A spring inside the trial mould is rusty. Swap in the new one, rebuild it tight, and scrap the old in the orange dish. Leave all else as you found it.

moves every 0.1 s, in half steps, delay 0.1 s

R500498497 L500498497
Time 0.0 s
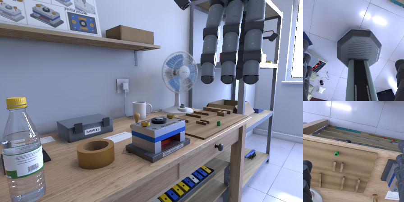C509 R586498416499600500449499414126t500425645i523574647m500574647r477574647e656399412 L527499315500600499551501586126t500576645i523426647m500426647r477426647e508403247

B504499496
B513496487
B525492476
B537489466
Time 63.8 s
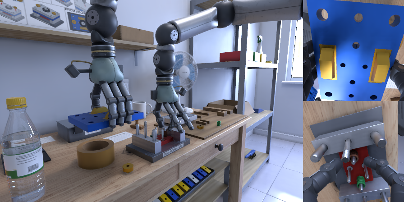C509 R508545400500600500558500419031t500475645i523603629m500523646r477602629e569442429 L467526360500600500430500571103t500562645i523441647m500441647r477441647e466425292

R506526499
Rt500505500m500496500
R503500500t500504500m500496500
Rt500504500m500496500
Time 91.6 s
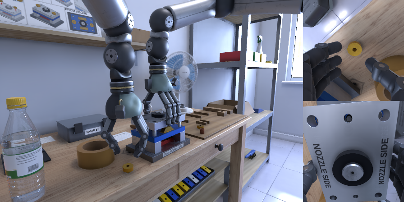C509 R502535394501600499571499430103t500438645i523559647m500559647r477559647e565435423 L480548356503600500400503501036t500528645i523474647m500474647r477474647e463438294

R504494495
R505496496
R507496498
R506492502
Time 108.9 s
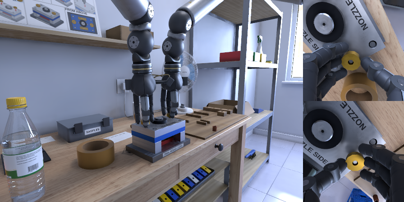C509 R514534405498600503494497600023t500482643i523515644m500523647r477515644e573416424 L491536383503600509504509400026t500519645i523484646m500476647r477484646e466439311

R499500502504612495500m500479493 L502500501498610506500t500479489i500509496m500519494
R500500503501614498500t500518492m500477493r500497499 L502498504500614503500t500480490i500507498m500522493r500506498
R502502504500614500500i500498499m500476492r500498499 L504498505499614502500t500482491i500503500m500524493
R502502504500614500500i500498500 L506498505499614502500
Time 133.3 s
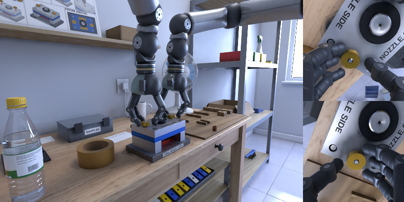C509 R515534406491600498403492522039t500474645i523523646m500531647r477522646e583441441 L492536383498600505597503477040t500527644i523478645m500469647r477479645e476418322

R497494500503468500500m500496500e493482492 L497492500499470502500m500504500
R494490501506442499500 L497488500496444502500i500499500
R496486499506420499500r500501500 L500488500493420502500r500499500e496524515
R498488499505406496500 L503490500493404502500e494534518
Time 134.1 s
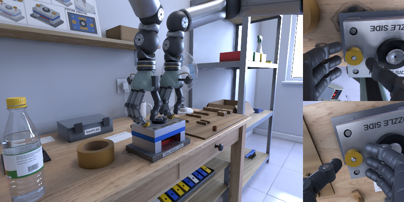C509 R514532406496600497428494431035t500473645i523526647m500526647r477526646e579432437 L491534383496600496573505568036t500528645i523475647m500474647r477474646e475425324

R501498498500398500500 L501498498498398499500e496514499
R500496497499398502500 L501498498500398500500
R500496497499400502500 L500498500500398500500
R500500497500400500500t500502500i500497500m500497500r500498500e479474471 L501502498498400499500t500497500i500502500m500503500r500502500
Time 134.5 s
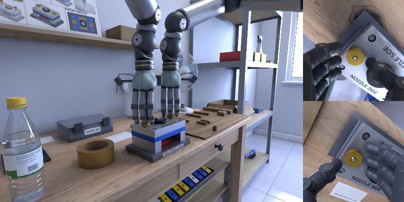C509 R513532406499600494497494400035t500473645i523526647m500526647r477526646e577426433 L491534383499600494504506600036t500528645i523474647m500474647r477474646e473429324

R501504498500398500500t500504500i500495500m500495500r500496500 L501506498498400499500t500494500i500505500m500505500r500505500
R502508497500402500500i500495500m500495500r500496500 L501508498500404500500m500505500e492522491
R502510497500420500500t500504500i500495500m500495500r500496500 L500508500500420500500t500494500i500505500m500505500r500505500e498504496
R503508500500442500500t500504500i500495500m500495500r500496500e489508491 L503508500500442500500t500500499i500505500m500505500r500505500e500498500
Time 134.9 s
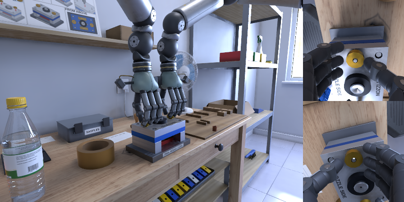C509 R513534406504600495567494426029t500476645i523522647m500522647r477523646e573421427 L491535383504600495435506576029t500524645i523478647m500478647r477478646e471435321

R503502500500470500500t500499500i500495500m500499500r500496500e496512502 L504504498500470500500i500505500m500505500r500505500
Ri500495500r500496500 L504502498500490500500i500505500m500500499r500505500
Ri500495500r500496500 L501500498t500499500i500505500m500499500r500505500
Ri500495500r500496500 Lt500499500i500505500r500505500
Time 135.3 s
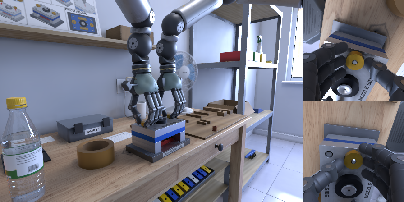C509 R513535405505600496584494446028t500476645i523516647m500521647r477518646e572421426 L491536383505600497417506555026t500525645i523483647m500481647r477483647e470434320

Ri500495500r500496500 Lt500500501i500505500r500505500
Rr500496500 Lt500496499i500501499m500502499r500501499
Rr500496500 Lt500482494i500507497m500510497r500507497
Rt500503499i500498499m500497499r500499500 Lt500470486i500513494m500517494r500513494
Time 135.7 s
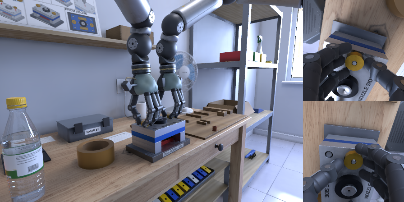C509 R514535405505600496584494446028t500476645i523511647m500522647r477514646e572421426 L491536383505600497417506555027t500525645i523489646m500480647r477488646e470434320

Rt500517494i500492496m500489496r500493497 Lt500466482i500515493m500519493r500515493
Rt500529487i500485493m500482494r500487494 Lt500469483m500521492
Rt500532483i500484492m500479492r500485492 L508496496500502500500t500470484i500507497m500525491r500507497
R503498502502516501500t500529484i500488494m500477491r500490495 L508496496500518500500m500527490
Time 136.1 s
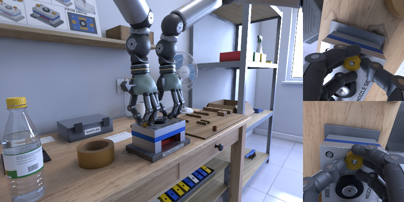C509 R513535406505600496584494446023t500481643i523505644m500522647r477507644e572421426 L490537384505600497416506555022t500518643i523502640m500478647r477502640e470435320

R503498502502538501500t500529484i500489495m500473490r500494498 L506496499500538500500i500502500r500502500
R508498503500558500500t500526486i500494498 L507496501499558502500t500472485m500528489
R510498503500572500500t500523488i500497500m500470489 L508496499500574503500i500501500m500530488
R512504501500568500500t500520489i500497500m500472490r500498500 L510498497502570501500r500501500
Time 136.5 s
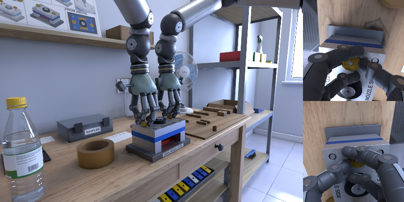C509 R512534406503600495567495426016t500491639i523493639m500524648r477496639e573424428 L490536384504600495434506574021t500517643i523505639m500478647r477505639e472433322

R513504500498558499500t500520489m500471490r500498500 L508498496502558501500e512482514
R511504499500554497500m500470489 L508496496500554500500e512482514
R512504497500550497500t500520489i500498500r500498500 L508498496500552500500
R514504495498550499500 L509498495502552501500
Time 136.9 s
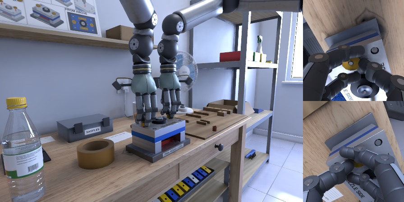C509 R512534407500600495527495404016t500492639i523490639m500526648r477494639e576428432 L490536385502600494474506596021t500516643i523506639m500478647r477506639e474429325

R512504494498550499500m500469489e505514509 L509498495502552501500
R512504494498550499500t500519490 L509498495500552500500
R512504491498550499500t500517491i500501500 L508498493500550500500
R512506491498552499500t500516492i500502501m500470490r500501501 L508498493502552501500
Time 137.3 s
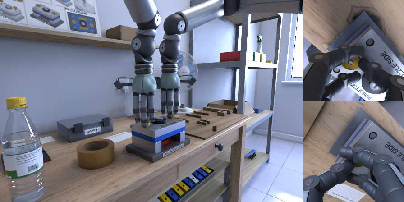C509 R513534408498600495490495401016t500492640i523489639m500526649r477493639e578430435 L491536385500600494512506599021t500516643i523506639m500477647r477506639e475427326

R510506490498552499500t500515493m500471490r500502501 L508498493502552501500
R510506490497550498500t500514494i500502502m500472491 L506498492500552500500t500474487i500501500m500532487
R510506490497550498500t500513494m500473491r500502501 L503500492500552500500
R510508490498552499500t500513494i500502501m500474491r500502501 L503500492500552500500m500534486r500501500
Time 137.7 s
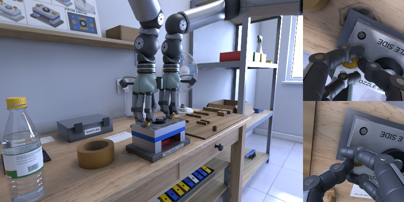C509 R513534408496600496454495412015t500492640i523491640m500525649r477495640e580433437 L492536385497600495548506588020t500514642i523506639m500476648r477506639e477424327

R509508489498550499500t500512495i500501501m500475492e499514502 L502502491500550500500
R509508489498540499500t500511495i500502501m500476492r500502501e499512502 L502502491500540500500t500477488i500501500m500536484e500504503
R507508488498526499500t500510496m500477493r500502502 L499506494500526500500t500478488m500530489r500501500e496514502
R507510488497520498500t500509496i500502501 L499506494499520502500t500479488
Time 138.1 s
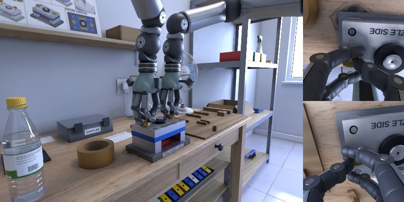C509 R514534408495600498426495433015t500492641i523492641m500524649r477496641e580435438 L492535384496600497575505566015t500508640i523507639m500476649r477507639e477422327

R507510488497518498500m500478493 L498504493499518502500t500481490i500500501m500530489r500500501
R506510489497518500500t500508497m500479494r500501501 L498504493499518502500t500483491i500499501
R506510489497518500500t500507497i500501501 L498506493499518502500t500484492i500499501m500530489r500499501
R506510489498518499500t500506498i500502501r500501500 L498506493499518502500t500486493i500498501m500529490r500499501
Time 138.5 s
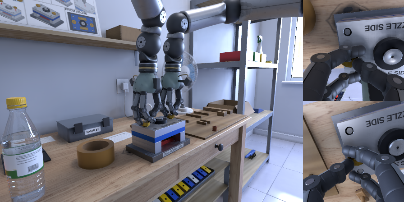C509 R514533408494600498418494443015t500492641i523494642m500524649r477498643e581436439 L492535384496600498583505556015t500507640i523507639m500475649r477507640e477422326

R506512489497518498500m500480494r500501500 L498506493499518502500m500528490r500498501
R506512489497518498500t500505498r500502500 L498506493499520502500t500487494i500498501
R506512489497518500500 L496506495499520502500t500488494i500498501m500527491r500498501
R506512489497518500500t500504499 L496506495500518500500t500488495
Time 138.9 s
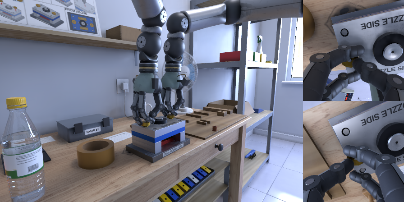C509 R514533408494600499411494454015t500492641i523495643m500524649r477499643e581437439 L492535384495600498589505545015t500508640i523506640m500475649r477505641e477421326

R506512489497518500500t500506498 L498506493500518500500i500499501m500526492
R507512488497518498500 L499506494499520502500
R505512486497516498500 L499506494499518502500
R505512486496516499500 L499506494500518500500t500488495m500525492r500499501
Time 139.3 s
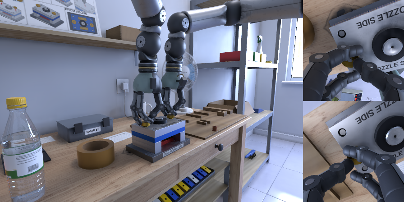C509 R514533408493600499406493467013t500491641i523494642m500522649r477500643e581438440 L492535384495600499594505533015t500508641i523504641m500475650r477504641e477421325

R505510486497516500500 L499506494500520500500t500489495i500499501m500524492
R500498497501496498500 L500500497500496500500t500490495r500498501
L501500498
R500500497500496500500t500505498i500501501m500485496 L501500498t500489495r500500501
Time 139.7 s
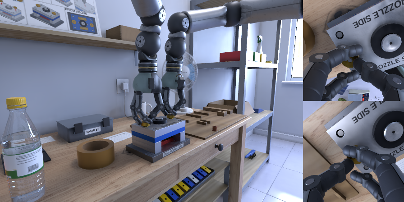C509 R514533408493600499404493472011t500491642i523495642m500520648r477500643e581439440 L492535384496600500596504528015t500509641i523503642m500475650r477504642e477420325

R504502495
Rt500507497m500487496r500499500
R505506494498506499500t500505498i500501501m500488496r500500501 L501502498499508502500t500492497m500516496
R508514486494522501500t500503498i500502501m500489496r500501501e500498500 L500506497500526503500t500498499m500504499
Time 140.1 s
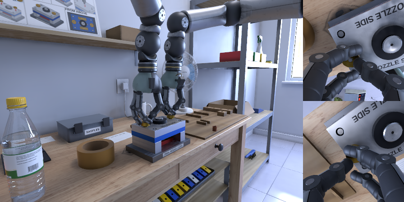C509 R514533408493600499405493471009t500490642i523495643m500517648r477500643e582438440 L492535384496600500595504530015t500509642i523503642m500476650r477503643e477420325

R512520481492536501500t500502499i500503502m500490497r500502501e503502502 L500510497502542501500t500501500m500499500r500499500
R512520481492542501500t500501500r500502501e505518506 L499508494503548500500i500499500r500498500
R508518483493544499500t500502500e500522503 L498504493503548500500t500502500i500498500m500501499
R507518485494546498500t500504499i500502501m500487497r500499500 L496502492503548500500t500503501m500501499r500497500
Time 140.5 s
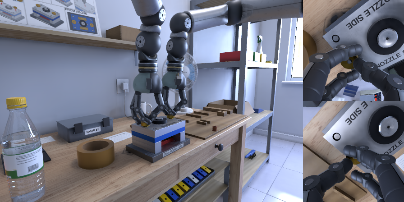C509 R515533408490599498401490494012t500490642i523496643m500519648r477502644e583438441 L492535384496600502600504504019t500509641i523503642m500472650r477503643e477419324

R505518486495542496500r500499500 L497500490503540500500t500506501i500495500m500497499r500495500
R504518488497524498500 L498502493502524501500t500513503i500487503m500497499r500487502
Lt500521504i500478504m500496498r500479503
Lt500526504i500478503r500479503
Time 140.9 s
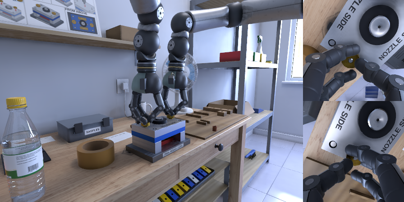C509 R515533407489599498403490521011t500490642i523497644m500519648r477501645e584440442 L492535383497600505597504477023t500512641i523498643m500472649r477497643e477417322

Lt500519502i500484502m500500498r500484502
Lt500505501i500491501m500502499
Lt500497500m500503499
Rt500502500m500488497r500501500 Lt500494500m500503500
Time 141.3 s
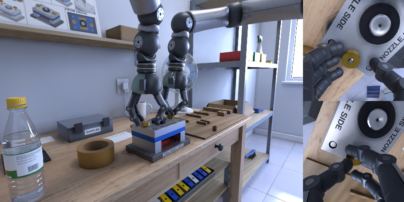C509 R515533407489599498403490521011t500490642i523497644m500519648r477501645e584440442 L492536383497600505597504476046t500534645i523476646m500471647r477476646e477418322

L498498499t500495500
Li500499500m500502500r500499500
hold
Rt500503499
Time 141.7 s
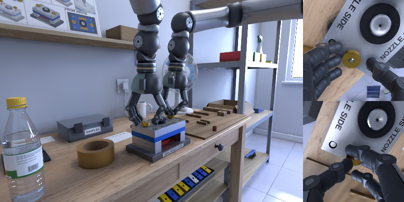C509 R515533407489599498403490521011t500490642i523497644m500519648r477502645e584440442 L492535383497600505597504476037t500528645i523474647m500474647r477475646e477418322

hold
Rt500501500i500504501m500490498r500503501 L500498500
R505516491t500492502i500515502m500498499r500513502 L500496500
R505514491t500484503i500524502m500505499r500521502 L501496498
Rt500482503m500507499r500520501
Rt500479504i500517501m500508500 L501498498
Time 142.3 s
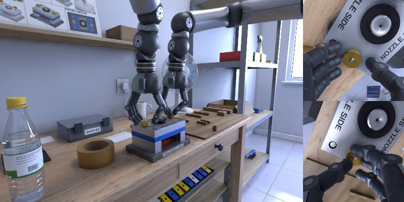C509 R515533407489599498403490522012t500489641i523509646m500519647r477512646e584440442 L491535383497600505597504476036t500528645i523474647m500474647r477474646e477417322

Rt500484503m500508501
R502508494498500499500t500495501m500508502r500503500
Rt500501500
Rm500501501
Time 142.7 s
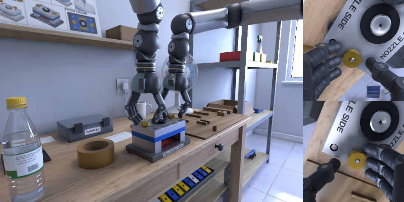C509 R515534406490599497403491522040t500470645i523525647m500528646r477525647e584441442 L491535383497600505597504476036t500528645i523474647m500474647r477474646e477417322

Rm500498500
R502498497m500497500
L504500498
hold
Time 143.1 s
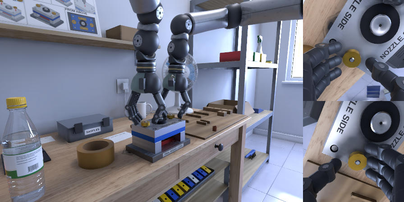C509 R515535406490599497403491522038t500472645i523526647m500528647r477526647e584441441 L491535383497600505597504476036t500528645i523474647m500474647r477474646e477417322

Rm500498500
hold
Rm500498500
R501498498500492500500m500497499 L501498498500492500500
R497492500503466500500 L499498502498464499500
R495488504506436499500 L496498502496434499500
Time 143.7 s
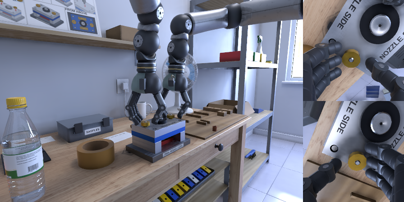C509 R515534406490599497402491519037t500472645i523526647m500527647r477526647e584441441 L492535383497600505598504479036t500528645i523474647m500474646r477474646e477417322

R496488502507410498500e482470481 L499496502493408502500e494536518
R497492500507392498500m500501500e482466481 L502494501493392502500
R498496499504386498500e485472483 L503494500494388501500
R500498500501386498500 L503496500497386500500
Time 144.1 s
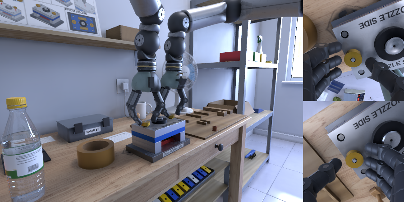C509 R514533406494600497410493457035t500472645i523526647m500525646r477526647e581434438 L491534384495600498591505542036t500528645i523474647m500474646r477474646e475423324

R500498500500388500500e486474482 L503500500500386500500
R500498500499386502500t500503500i500497500m500498501r500497500 L501502498500386500500e493524499
R500504497499386502500t500505500i500494500m500496501r500495500 L500504500500388500500
R500508497500392500500t500505500m500495500r500495500 L501508498500392500500
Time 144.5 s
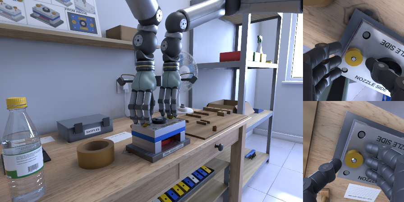C509 R514533406499600494475494403035t500473645i523525647m500526646r477525647e578428435 L491534384498600494526506596036t500528645i523474647m500474646r477474646e474428324

R501510498500408500500t500505500i500494500m500494500r500495500e478482473 L501510498498408499500e492528497
R501508498500434500500t500505500i500494500m500494500r500495500 L500508500498434499500e496518499
R503504500500466500500t500501500i500494500m500499500r500495500 L503504500500466500500
Rt500499500i500494500r500495500
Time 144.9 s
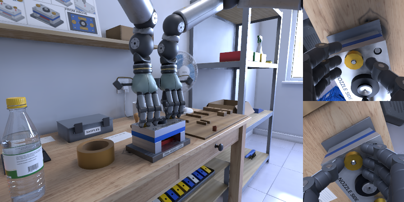C509 R514535406503600494542494409026t500478645i523518647m500521647r477519647e574424429 L491536384503600494459506591036t500528645i523474647m500474646r477474646e472434323

Ri500494500r500495500
Rr500495500
Rt500502499i500498499m500498499
Rt500517494i500493496m500490497r500493497
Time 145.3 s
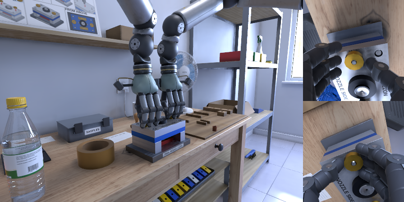C509 R514535406503600494546493411027t500477645i523512647m500521647r477514647e574424429 L491536384503600494455506589036t500528645i523474647m500474646r477474646e472434323

R502498501502514501500t500529486i500486493m500484494r500488494 L502498501500514500500
R502498504502532501500t500534481i500484492m500479492r500485492 L501498506500532500500
R503498502499542502500t500530483m500477492 L502498504502542501500
R506496499499546502500t500528484i500493497m500473490r500493497 L504494501502546501500
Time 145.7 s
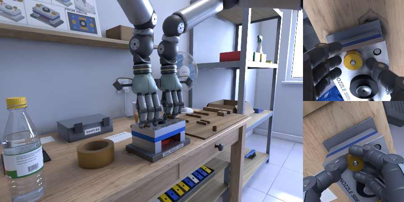C509 R513535407502600495536494407022t500484643i523500641m500523647r477502642e575425430 L491537384502600494466506594036t500528645i523474647m500474646r477474646e472433324

R505496496500538500500t500526486i500497500m500470489r500498500 L504492498500538500500
R505498494501526498500m500468488r500499501 L502496497500524500500
R501498498500498500500 L501498498500498500500
R501498498
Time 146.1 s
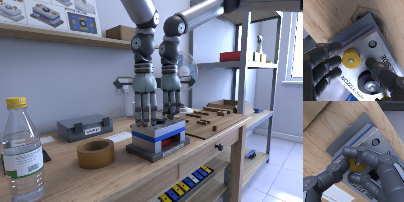C509 R514535407501600494511494401022t500486642i523493639m500525648r477496639e576428433 L491536385501600494493506600036t500528645i523474647m500474647r477474646e473431324

hold
Ri500499500m500466487r500498500
hold
Rt500523488m500473490r500499499
R502496497t500511496m500485497
R502494497t500499500i500501500m500500501r500501500 L502496497
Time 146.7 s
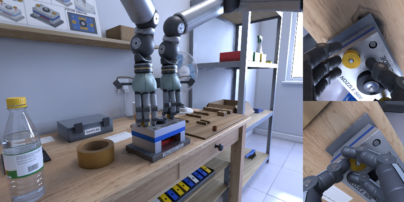C509 R513535408501600493515493401022t500487642i523492639m500526648r477494639e576427433 L491536385501600494488506599036t500528645i523474647m500474647r477474646e473432324

R502492497m500501500r500502501 L502492497
R502488497t500500499i500502500r500503501 L503488500t500499500i500501500
R502472497t500500499i500502500m500500499 L508476503
R503450500t500499499i500503500m500501499r500503500 L517462508t500493498i500504499m500503499r500503499
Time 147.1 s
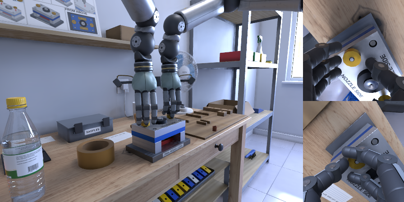C509 R514533407501600493515493401026t500484643i523494639m500527648r477497640e577427433 L491534385501600494488506599036t500527645i523474647m500474647r477474646e473431324

R518438519t500493501i500512503m500504499r500512503 L542466525500494500500t500498500i500501500m500502500r500502500
R538438542500498500500t500488502i500523506m500506499r500522505 L574484545500486500500t500496499i500502500m500502500r500502500
R557456564502494501500t500489502i500525506m500504499r500523505e561466529 L594496558500478500500t500502501i500499501m500500501r500500501e549494574
R567480577502492501500i500520505m500501500r500518504e564476532 L597498560500472500500e558490575
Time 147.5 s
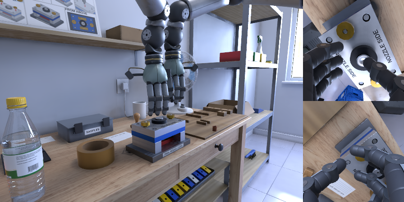C509 R519521413500600494516494401036t500478644i523509643m500531647r477511643e583419435 L502529392502600494481506598030t500524644i523476646m500476646r477476646e477429330

R571494581503490500500t500497501i500512502m500499500 L596498559500468500500t500502501e556504571
R570498577503488500500m500497500r500505501 L594500555500466500500
R570498577503488500500i500503501m500497500 L594498555500466500500i500501500m500501500e563512566
R568500578503490500500m500496499r500502500e568516533 L594498555500466500500e571500565
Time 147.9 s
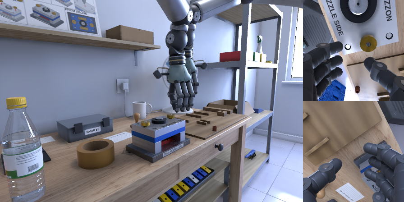C509 R534520431500600496524496403040t500473645i523524646m500531647r477524646e599415442 L523529405502600494458506590032t500526645i523475647m500476647r477476647e489429346

R570500577503490500500i500501500e568526533 L591500556500466500500e573506559
R570500577503488500500m500497500e568528530 L589504554500466500500e572520554
R568498578503488500500 L571524542501472498500
R568498576503488500500i500501500 L542548525501478498500
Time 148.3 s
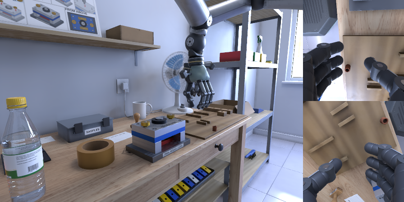C509 R549520449500600497533498405037t500473645i523525646m500527646r477526646e616419450 L543530418503600495436506577032t500526645i523476647m500476647r477476647e505431359

R566498574506488499500 L518550509501486498500
R563498572506490499500 L507538501
R558498565503492500500e549520508 L501522498502500501500
R553498556e539524508
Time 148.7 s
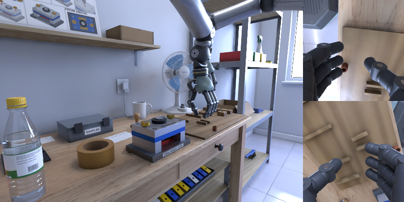C509 R563520467500600500540500408036t500473645i523526646m500526647r477526646e630421452 L547540420504600495430506571032t500526645i523476647m500476647r477476647e510439363

R541498542500498500500e526510502
R525498527e510504500
R510496513
R503496502
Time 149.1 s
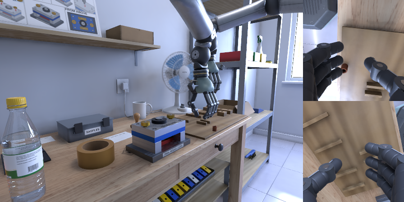C509 R570520476499600500542500409036t500473645i523526646m500526647r477526646e637424453 L547541421504600496430506571032t500526645i523476647m500476647r477476647e511440364

hold
hold
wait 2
L498498496
R498498496 L496498495
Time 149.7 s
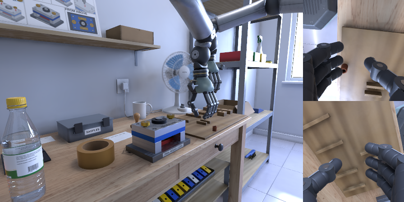C509 R571520476499600500542500409036t500473645i523526646m500526647r477526646e637424453 L547540421504600496430506571032t500526645i523476647m500476647r477476647e511440364

hold
R498498496
hold
hold
L518502503502498497500
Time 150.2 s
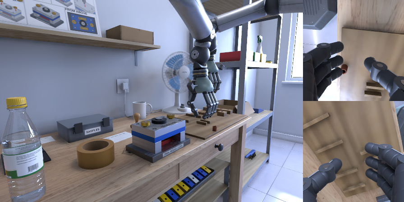C509 R570520476499600500542500409036t500473645i523526646m500526647r477526646e637424453 L547540420504600496430506571032t500526645i523476647m500476647r477476647e510440363

L537506514508498493500
L554510522510500490500
L563514526510500490500
L557530524510500490500
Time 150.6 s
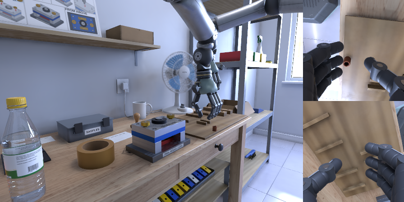C509 R570520476499600500542500409036t500473645i523526646m500526647r477526646e637424453 L554542424508600500430506571032t500526645i523476647m500476647r477476647e512442364

L542546517509500492500
L521550506
L506542499t500498500i500503500m500502500r500502500
L500532497t500494500i500506500m500506500r500506500
